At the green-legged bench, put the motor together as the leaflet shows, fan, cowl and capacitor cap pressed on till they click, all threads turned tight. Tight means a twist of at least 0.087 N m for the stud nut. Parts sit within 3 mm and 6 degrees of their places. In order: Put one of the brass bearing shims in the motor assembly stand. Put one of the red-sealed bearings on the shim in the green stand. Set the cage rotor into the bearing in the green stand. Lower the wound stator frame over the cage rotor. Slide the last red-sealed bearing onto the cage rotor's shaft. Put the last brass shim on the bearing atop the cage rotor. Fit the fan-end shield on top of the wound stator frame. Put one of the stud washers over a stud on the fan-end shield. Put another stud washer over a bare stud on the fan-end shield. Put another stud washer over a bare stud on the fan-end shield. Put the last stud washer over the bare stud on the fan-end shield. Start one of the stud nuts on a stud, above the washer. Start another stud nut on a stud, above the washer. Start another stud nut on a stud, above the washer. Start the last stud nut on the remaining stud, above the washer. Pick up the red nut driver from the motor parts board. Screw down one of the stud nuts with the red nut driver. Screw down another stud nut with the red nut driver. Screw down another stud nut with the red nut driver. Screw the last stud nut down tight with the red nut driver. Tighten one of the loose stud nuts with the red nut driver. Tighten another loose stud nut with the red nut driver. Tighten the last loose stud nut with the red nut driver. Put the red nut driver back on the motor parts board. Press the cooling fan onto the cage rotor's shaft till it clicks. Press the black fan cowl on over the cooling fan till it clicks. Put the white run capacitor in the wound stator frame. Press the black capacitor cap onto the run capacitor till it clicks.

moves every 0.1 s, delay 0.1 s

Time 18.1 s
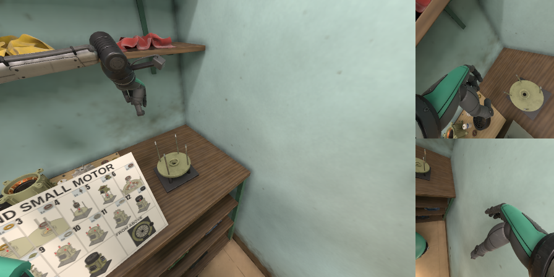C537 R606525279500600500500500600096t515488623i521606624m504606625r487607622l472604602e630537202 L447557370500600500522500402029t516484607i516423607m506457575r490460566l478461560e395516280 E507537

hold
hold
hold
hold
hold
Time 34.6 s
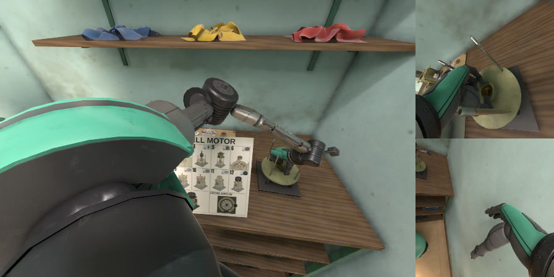C539 R609524184500600500576500565096t515488623i521606624m504606625r487607622l472604602e565536116 L582624357499600502514502401020t517478607i517431608m506455564r490459558l479459552e509541341 E557539

hold
hold
L500499500
L500494500
L500487500t500499500i499499500m500500502r500500501l500500501
L499478501m500501505r500500502l500501504
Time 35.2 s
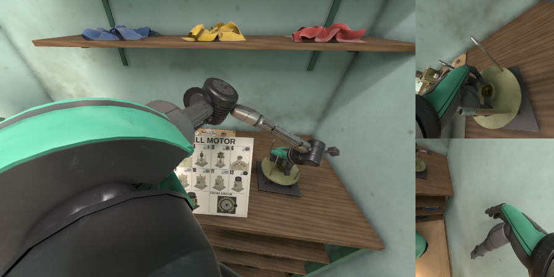C539 R609524184500600500576500565096t515488623i521606624m504606625r487607622l472604602e565536116 L582624357499600502514502401024t516481607i517428608m506455564r490459558l479459552e509541341 E557539

L498470502t500498500m500501507r499499504l500501503
L497460505m500501507r500500504
L495453508500501500500m500500505r500500504l500500502e484477507
L491449514500502500500r500500502e480476508
L486451520m500500502r500500502e474479508
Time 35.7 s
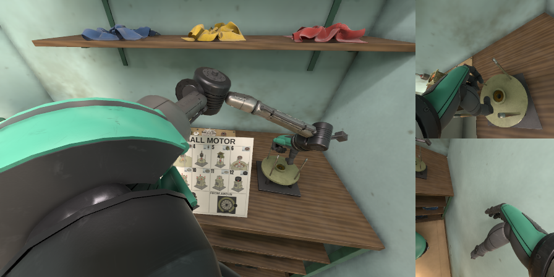C539 R609524184500600500576500565096t515488623i521606624m504606625r487607622l472604602e565536116 L581607359500600502514502401022t516479607i517427608m506457572r490459562l478460556e504533344 E557539

L479463530499503501500r500500502l500500502e467487509
L473478538499505500500r500501503e463492509
Re500500500 L470496544500505500500r500501501e463498507
L469510544500505500500r500501501l501500501
L470523542500505500500
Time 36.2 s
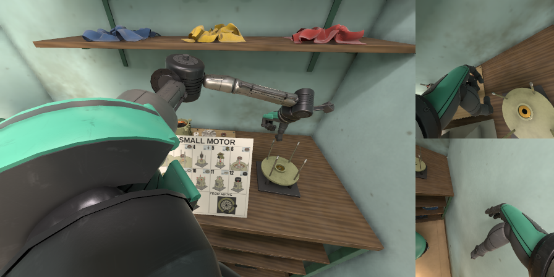C539 R609524184500600500576500565096t515488623i521606624m504606625r487607622l472604602e565536116 L570592375500600502507502400022t516479607i517427608m506457574r490460566l478460559e488528348 E557539

L472526541500505500500
L472529540500505500500l500501501
L472530540500505500500e481508500
L472529540501505499500e485507500
L472529540501504499500
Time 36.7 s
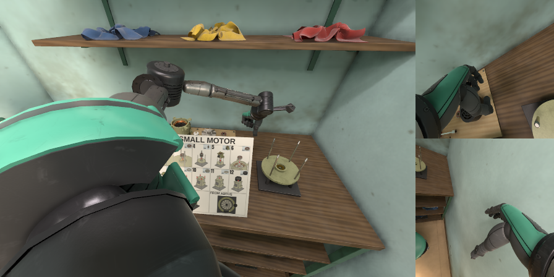C539 R609524184500600500576500565096t515488623i521606624m504606625r487607622l472604602e565535116 L557603394499600501499501400022t516479607i517427608m506457574r490460566l479461560e475532349 E557539

L471531539500504499500
L472530540500504499500
L473529539500504500500
L474528538501503500500
L477525535501503499500
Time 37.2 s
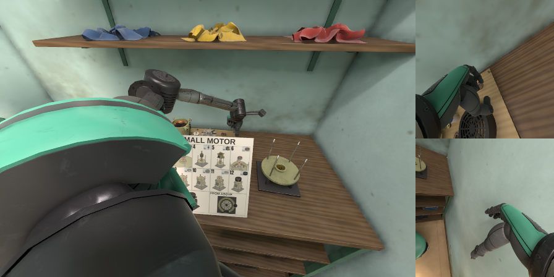C539 R609524184500600500576500565096t515488623i521606624m504606625r487607622l472604602e565536116 L541620416500600501490501400022t516479607i517427608m506457574r490460566l478461560e472538349 E557539

L480523531
L483519525
L486516521500500500500
L490512516e514509499
L493509512e512507499
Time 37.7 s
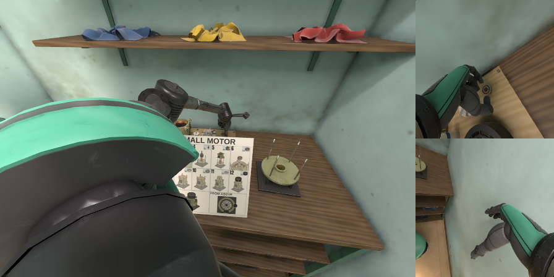C539 R609524184500600500576500565096t515488623i521606624m504606625r487607622l472604602e565536116 L530631431500600501487501401022t516479607i517427608m506457574r490460566l478461560e477545348 E557539

L495506509
L496504506
L498502503
hold
hold
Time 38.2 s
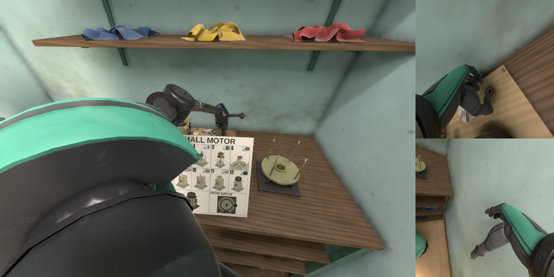C539 R609524184500600500576500565096t515488623i521606624m504606625r487607622l472604602e565536116 L527633435500600501487501401022t516479607i517427608m506457574r490460566l478461560e481547348 E557539

L500507499500501500500t500502500i500499500
L500514499t500505500i500496500
L500516500501501500500
L500513500
L500509500
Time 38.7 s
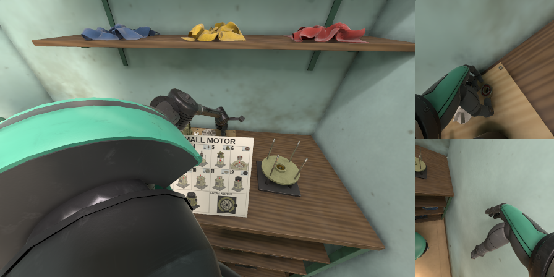C539 R609524184500600500576500565096t515488623i521606624m504606625r487607622l472604602e565536116 L528638435500600502486502401028t516483607i516423608m506457574r490460566l478461560e483550347 E557539

L500506500
hold
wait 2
Lt500498499i500503499
Lt500495499i500505499
Li500505500
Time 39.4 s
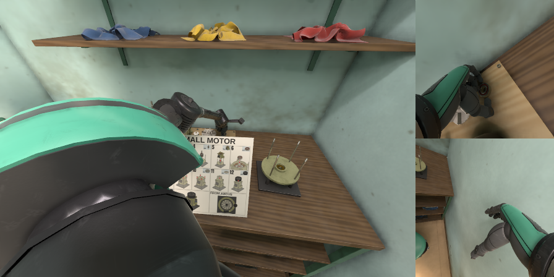C539 R609524184500600500576500565096t515488623i521606624m504606625r487607622l472604602e565536116 L528641435500600502486502401028t516483607i516423608m506457574r490460566l478461560e484553346 E557539

Lt500496500i500505500
Li500505500
Lt501498500i501505500
Li500501500
Lt500501500i500501499l500500499
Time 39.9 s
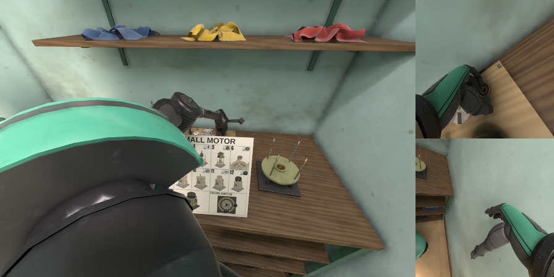C539 R609524184500600500576500565096t515488623i521606624m504606625r487607622l472604602e565536116 L528640435500600502486502401019t517478606i517431608m506457574r490460566l478461560e484552346 E557539

Lt499498499i500504498m500500498r500499498l501499498
Lt499495499i501507498m500500497r500500497l501500497
Lt500495499i501506498m500500497l501499497
Lt501493498i501507498m500500497r500500497
Li501508498m500500497r500500497l501500497
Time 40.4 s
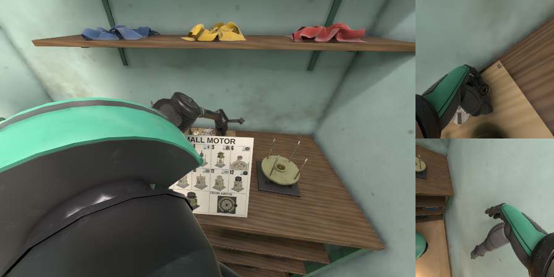C539 R609524184500600500576500565096t515488623i521606624m504606625r487607622l472604602e565536116 L528640435500600502486502401018t516477606i517432607m506457572r490460564l479461557e484552346 E557539

Lm500500497r500500497l500500498
Lt500495499i501507498m500500497r500500497l500500498
L500499500t499498499i501505498m500500497r500500497l500500498
L500494500m500500497r499499498l500499498
L501487499m500499498
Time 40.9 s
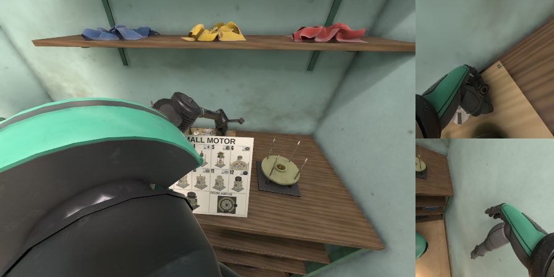C539 R609524184500600500576500565096t515488623i521606624m504606625r487607622l472604602e565536116 L528640435500600502486502401017t517477607i517432608m506457567r491460559l479460554e484552346 E557539

L504478494500499500500r499498500
L507472488
L515469478500497500500
L521469468499496500500t500497499i501506498r500499499e483475503
L527469462499495500500m500500499l500499499
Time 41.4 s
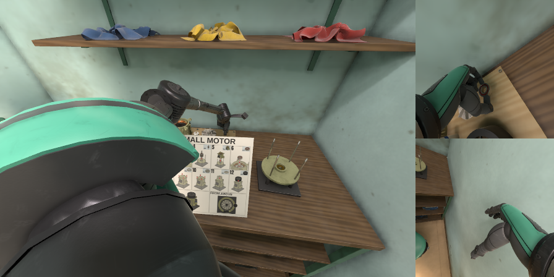C539 R609524184500600500576500565096t515488623i521606624m504606625r487607622l472604602e565536116 L531630431500600502488503401018t517476607i517432608m506456565r490458559l479459553e476544349 E557539

L528469460499495500500t500496498i501507497m500499498r500499498
L529470458499495500500t499495498i501508497l500499499
L529470458500495501500t499494498i501509497
L530469459500495501500e508488501
L530470459499495501500t500494498r500500499e510487500
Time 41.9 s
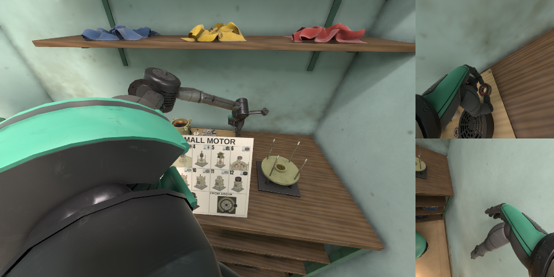C539 R609524184500600500576500565096t515488623i521606624m504606625r487607622l472604602e565536116 L543616413501600502496502400018t517476607i517432608m506455563r490457557l478458552e472536349 E557539

L529470458499495500500e515488501
L529470458499495500500
L529470458499495501500
L529470459499495501500
L530472458499495501500
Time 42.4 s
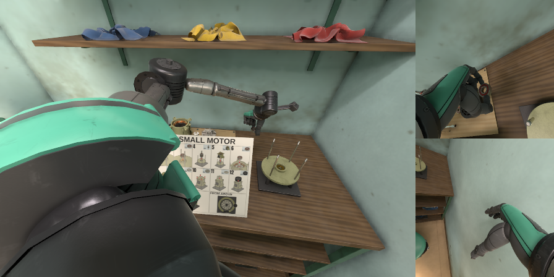C539 R609524184500600500576500565096t515488623i521606624m504606625r487607622l472604602e565536116 L559599390501600502506502400018t517476607i517432608m506455563r490457556l478458551e479530349 E557539

L531477456499495500500e532488495
L532490455499496500500
L531505456500497500500
L526523462499498501500
L520536471
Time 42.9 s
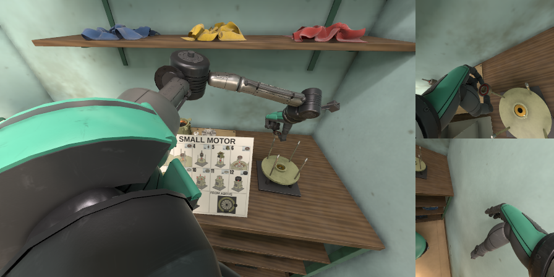C539 R609524184500600500576500565096t515488623i521606624m504606625r487607622l472604602e565535116 L575591368501600502514502401018t517476607i517432608m506455563r490457556l478458551e494526347 E557539

L513542481499499500500e523516493
L508541488t500495498i502508497e517515494
L505535493i502509496e512514495
L503528495e508511496
L502521496t500494498
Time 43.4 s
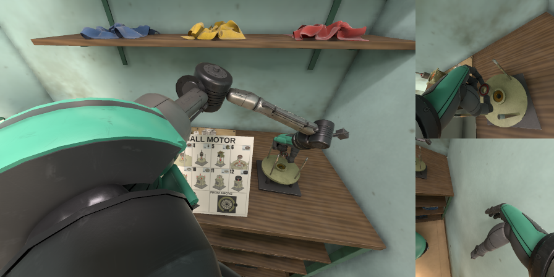C539 R609523184500600500576500565096t515488623i521606624m504606625r487607622l472604602e565535116 L582610358500600501515501401018t517476607i518432608m506455563r490457556l478458551e506534343 E557539

L501518496t500495498i501508497m500500499
L501511499t499498499i500505498
L501507499m500501501r500500501
Lm500501502l501501501
Lm500501503r500500502
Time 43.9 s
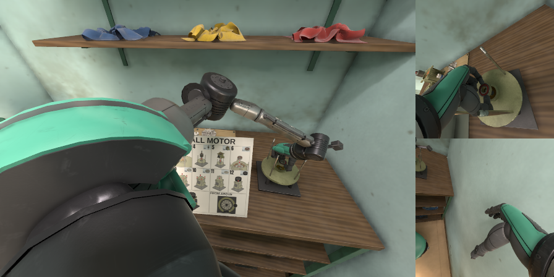C539 R609524184500600500576500565096t515488623i521606624m504606625r487607622l472604602e565536116 L583619357500600501516501401018t517476607i517432608m506455563r490457556l478458551e508538342 E557539

Ll501501501
hold
hold
L500502500
L500504500501500501500
L499505500
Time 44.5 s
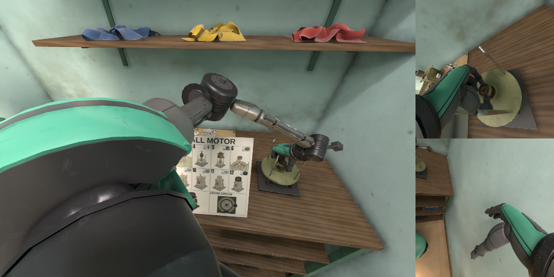C539 R609524184500600500576500565096t515488623i521606624m504606625r487607622l472604602e565536116 L583619357500600501515501401018t517476607i517432608m506456566r490458558l479459552e509538342 E557539

L499505500
L499506500
L500506500
L500505500
L500504500
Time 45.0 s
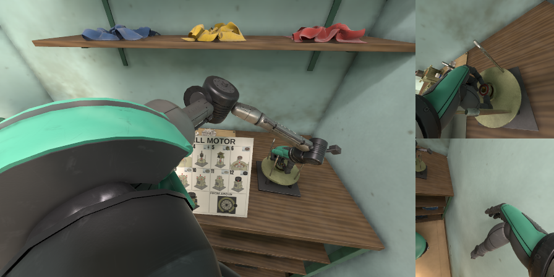C539 R609524184500600500576500565096t515488623i521606624m504606625r487607622l472604602e565536116 L583623357499600502515502401018t517476607i517432608m506456566r490458558l479459552e510540341 E557539

L500505500
L500505500
L500504500
L499503500
L500500500
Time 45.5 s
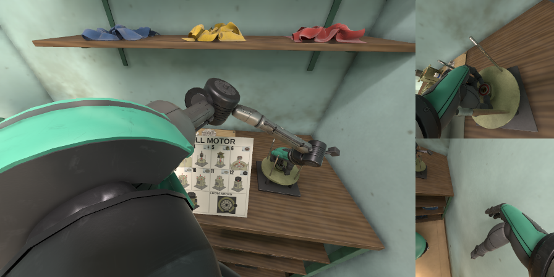C539 R609524184500600500576500565096t515488623i521606624m504606625r487607622l472604602e565536116 L583625357499600502515502401018t516477607i517432608m506456566r490458558l479459552e510541341 E557539

Lt500497499i501506498m500500499r500500499
Ll500499500
L499500500l500499499
Lm500499499r500500499
hold
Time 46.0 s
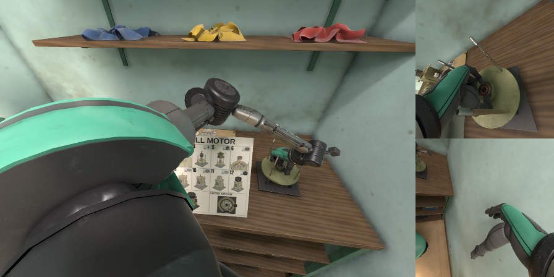C539 R609524184500600500576500565096t515488623i521606624m504606625r487607622l472604602e565536116 L583624357499600502515502401018t517477607i517432608m506456565r490458558l478459552e510541341 E557539

Lt500498499i501504499
Lt500499500i500502500m500501500
Lt500501500i500499500m500501501
hold
Lt500502500i500498500
Lt499503500i499498500
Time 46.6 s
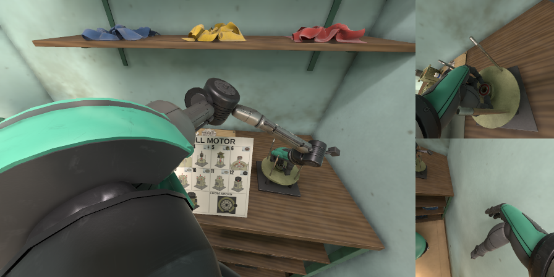C539 R609524184500600500576500565096t515488623i521606624m504606625r487607622l472604602e565536116 L583624357499600502515502401019t517478607i517430608m506456565r490458557l478459552e510541341 E557539

Lt499504500i499496500
Lt499504500
hold
Li500498500
Li500500499
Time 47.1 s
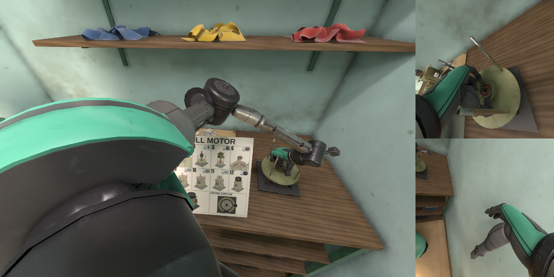C539 R609524184500600500576500565096t515488623i521606624m504606625r487607622l472604602e565536116 L583624357499600502515502401026t516482607i516426608m506456565r490458557l478458552e510541341 E557539

Li500501500
L500499500
L500493500
L500486501i500499500r500500501l500500501
L499476502t500498500m500501504r500502503
L498468503m500500506r500502506l501502505
L496458506m500500506l500501504
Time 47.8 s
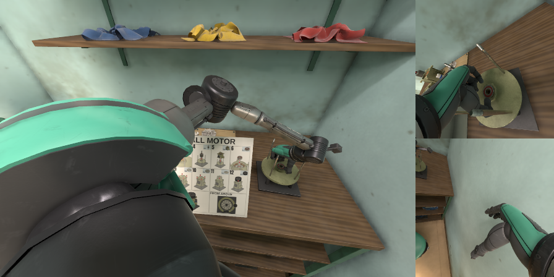C539 R609524184500600500576500565096t515488623i521606624m504606625r487607622l472604602e565536116 L583620357499600502515502401026t516482607i516426608m506456566r490458558l478459552e508539342 E557539

L494452511m500500505r500500504e485477507
L490450517500500501500m500500504r500500502l500500502e482476507
L485454524r500500502e478480507
L478465533500499500500r500500502l500500502e472485508
L472479541r500500502
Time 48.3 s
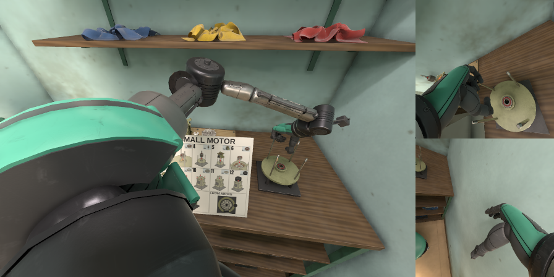C539 R609524184500600500576500565096t515488623i521606624m504606625r487607622l472604602e565536116 L579596364499600502515502401024t516481607i516426608m506457574r490460564l478460557e500529345 E557539

L467490545t500499500l500500501
L466496546500499500500
L464501544l501501501
L463503542500499500500e470503503
L461505541500499500500e469501501
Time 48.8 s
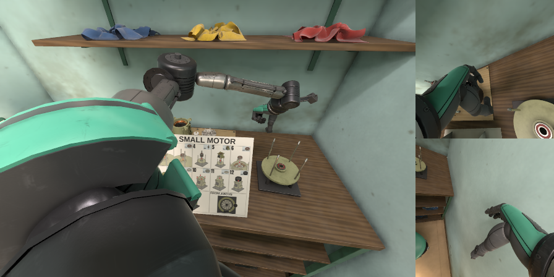C539 R609524184500600500576500565096t515488623i521606624m504606625r487607622l472604602e565536116 L564590384499600502517502401024t516480607i516426608m506456574r490460566l478460558e483528349 E557539

L459505539
L457505537499499500500
L456504535
L454505532500498500500
L453506529
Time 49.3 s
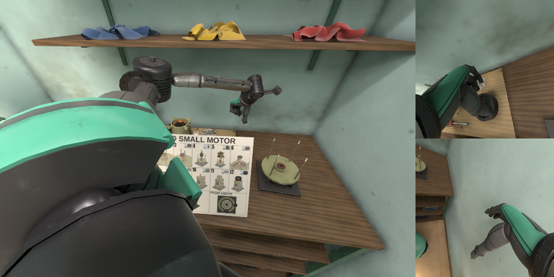C539 R609523184500600500576500565096t515488623i521606624m504606625r487607622l472604602e565535116 L541593405499600500518500402024t516480607i516426608m506456574r490460566l479461559e467530349 E557539

L455505524
L459504519500499500500
L464503514
L469503510500499500500
L475503507
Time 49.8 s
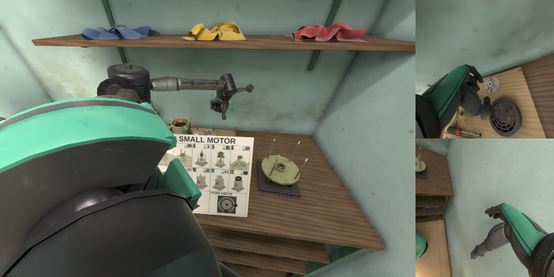C539 R609523184500600500576500565096t515488623i521606624m504606625r487607622l472604602e565535116 L519595417499600500520501402024t516480607i516426608m506456574r490460566l479461559e453533346 E557539

L481502505
L486501503
L489501502
hold
hold
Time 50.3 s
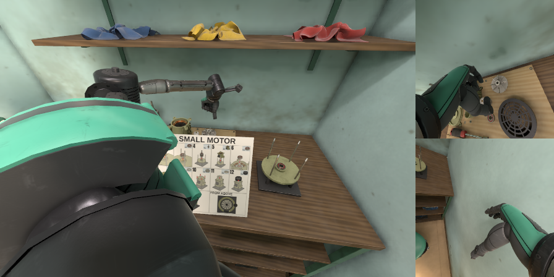C539 R609523184500600500576500565096t515488623i521606624m504606625r487607622l472604602e565535116 L509596419499600500521501402024t516480607i516426608m506456574r490460566l479461559e447534343 E557539

hold
hold
hold
B498501499
B493505494
B486511488
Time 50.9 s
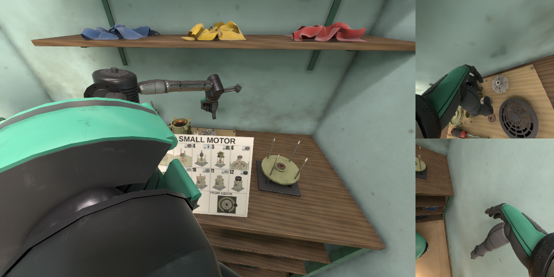C539 R609523184500600500576500565096t515488623i521606624m504606625r487607622l472604602e565535116 L509597419499600500521501402024t516480607i516426608m506456574r490460566l479461559e447534343 E557539

L497500500500500499500 B478518483
L494500501 B471523478
B467527474
B464529471
B463530471
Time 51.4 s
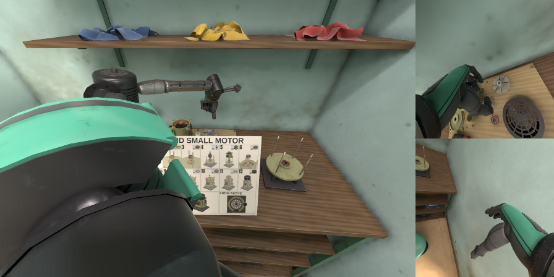C539 R609523184500600500576500565096t515488623i521606624m504606625r487607622l472604602e565535116 L509597420500600500521501402024t516480607i516426608m506456574r490460566l479461559e447534343 E557539

L502500500 B463529471
B466528473
B470524476
B476520481
B482514486
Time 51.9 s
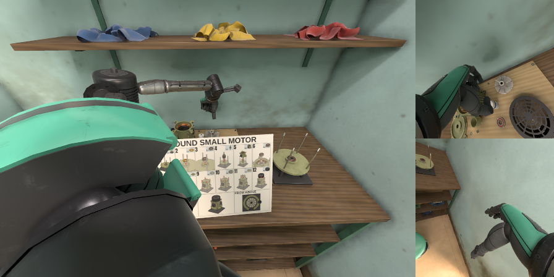C539 R609523184500600500576500565096t515488623i521606624m504606625r487607622l472604602e569535116 L509596420500600500521500402024t516480607i516426608m506456574r490460566l479461559e448534343 E557539

B490508492
hold
hold
hold
hold
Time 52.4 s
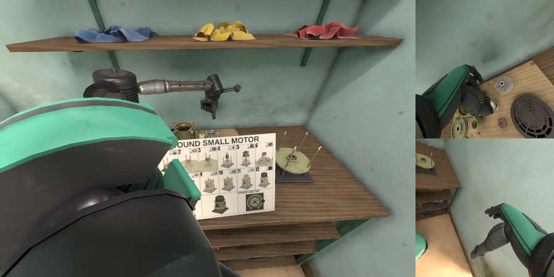C539 R609523184500600500576500565096t515488623i521606624m504606625r487607622l472604602e565535116 L509597420500600500521501402024t516480607i516426608m506456574r490460566l479461559e446534343 E557539

hold
hold
hold
hold
hold
